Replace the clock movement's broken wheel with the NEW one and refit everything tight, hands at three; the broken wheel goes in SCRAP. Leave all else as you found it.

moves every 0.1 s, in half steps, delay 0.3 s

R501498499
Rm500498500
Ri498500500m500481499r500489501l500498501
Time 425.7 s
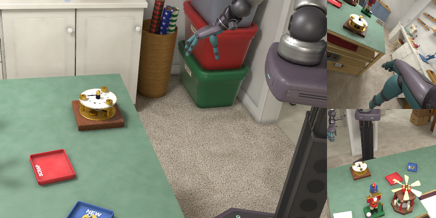C532 R561702679500600500401500511096t515488623i521606624m504606625r487607622l472604602e642580668

Ri496500500m500456485r500458494l502476507
Ri495500500m502445462r502437467l506446496
Rm502458456r503449447l507439468
R500500497i498500500m502482468r502476456l505460455
Rr501496479l501489465
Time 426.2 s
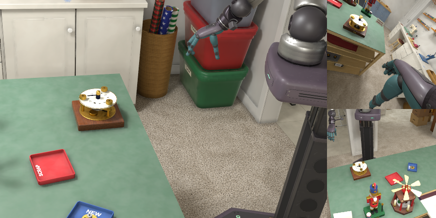C532 R562701679500600500401500511081t515488623i517606624m504562610r488563614l474578609e642580667

Rm500499494l500501483
Rt500501500i500499500m500500496r500501495
R500494500t500511501i500489501l501500496
R500486500t500514501i500488501
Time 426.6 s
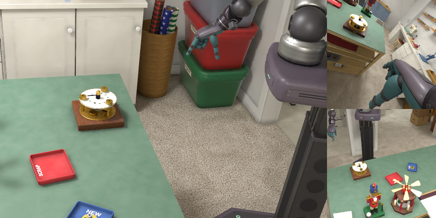C532 R562701679500600500401500511072t515488623i516605624m506544578r490539570l478539563e642580667

R501484499t500514499i499485495r500500499
Rt500511493i500486488
Rt500513485i500486483
Rt500511485i501490488
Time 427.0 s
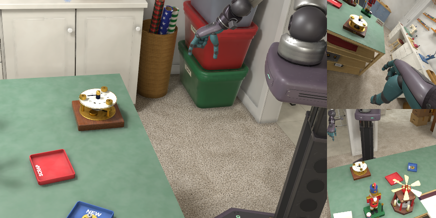C532 R561700680500600500401500511054t515499624i516594625m506544575r490540566l479539559e642580667

Rt501511489i501490494
Rt501511495i501490499
Rt501508498i501495500
Rt501508499i501495500
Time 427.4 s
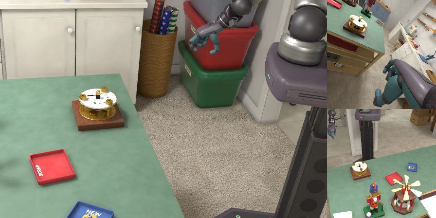C532 R562700679500600500401500511030t516515610i516576608m506544575r490540566l479539559e642579666

R500498497t500500499i501496498m500500499
Rt501510496i503486493m500500497r500500498l500500498
Rt500501500i500498500m500499500r500499500l500500501
Rt500501501i499502502m500500501r500500501l500500501
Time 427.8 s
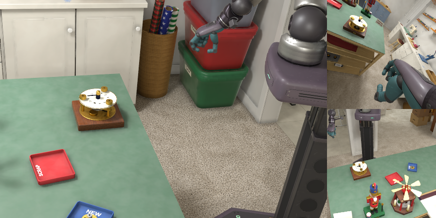C532 R562700679500600500401500511015t517526606i518567608m506544574r490540566l479539559e642579666

Rt500501500i499500501m500500501r500500501l500500501
Rt500500501i499502501
B501500500
Rm500500501 B509500500
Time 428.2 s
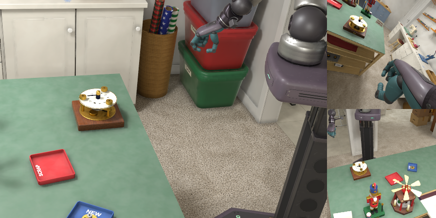C532 R562699679500600500401500511009t517529605i518563606m506544574r490540566l479539560e642578666

B523501500
Ri500501500 B540502500
B552503499
B559503499
B561504499
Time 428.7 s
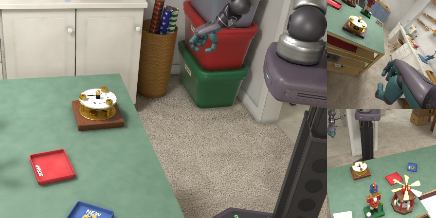C532 R559699679500600500401500511010t517529607i517565608m506543574r490540566l479539559e638578666

B558503500
B550503500
B537502500
B522501499
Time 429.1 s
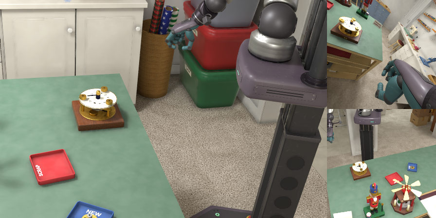C532 R532699681500600500401500511011t517529607i518566608m506543575r490540566l479539559e609578668

hold
hold
hold
hold
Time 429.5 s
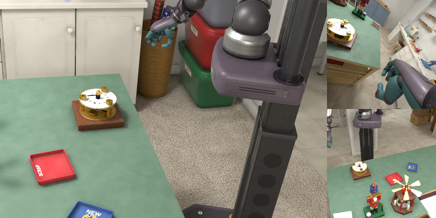C532 R517700682500600500401500511011t517529607i518566608m506543575r490540566l479539559e599578668

hold
hold
hold
hold
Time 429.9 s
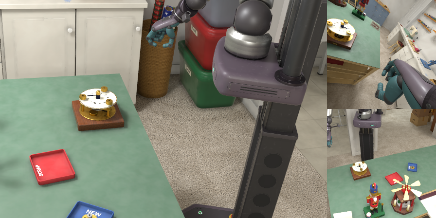C532 R519699682500600500401500511011t517529607i518566608m506543575r490540566l479539559e599578669

hold
R497500497
R490500493
R480502486
R467502477499498499500
